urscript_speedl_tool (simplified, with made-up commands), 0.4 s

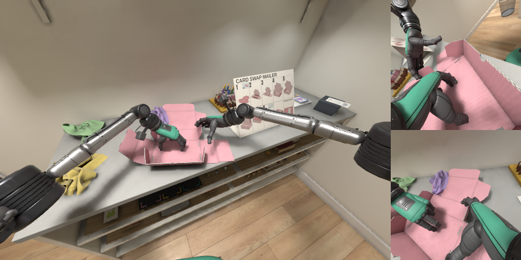R 29 411 438, -64 68 -37, -30 22 93, 96, tips 15 -36 106, 21 130 107, 5 132 107, -15 136 101, -31 125 84. L -104 469 405, -5 100 2, -100 -4 -9, 79, tips 15 0 125, 24 -94 125, 7 -93 125, -10 -41 66, -22 -39 60. Base. Head -6 33. Camera 488, 1 66 75, 100 -1 0

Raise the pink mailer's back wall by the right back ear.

right: speedl(in_tool([0.013, -0.048, 0.016, -0.16, 0.00, 0.00]), a=5)
right: rq_move(0)
right: set_thumb([0.000, 0.000, 0.000])
right: set_index([0.000, 0.000, 0.000])
right: set_middle([0.001, -0.004, 0.003])
right: set_ring([0.003, -0.010, 0.006])
right: set_little([0.000, 0.000, 0.000])
left: speedl(in_tool([0.000, 0.000, 0.000, 0.00, 0.00, 0.00]), a=5)
left: rq_move(31)
left: set_thumb([0.000, 0.000, 0.000])
left: set_index([0.000, 0.000, 0.000])
left: set_middle([0.000, 0.000, 0.000])
left: set_ring([0.000, 0.000, 0.000])
left: set_little([0.000, 0.000, 0.000])
set_base([0.000, 0.000, 0.000])
set_head([0.00, 0.00])
